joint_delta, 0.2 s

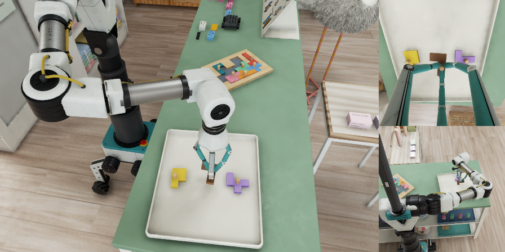R joints 60 71 -69 101 79 -84 54, 520 -484 896, 0 0 -100, 90 -44 0, 7, tips 0 -10 198, 8 5 199, -9 5 198. Torso joints 411. Base. Camera 573 -977 1660, -15 65 -75, 98 19 -3

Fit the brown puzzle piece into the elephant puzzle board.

R503498501510500494491498t500514495i481488491m519489491
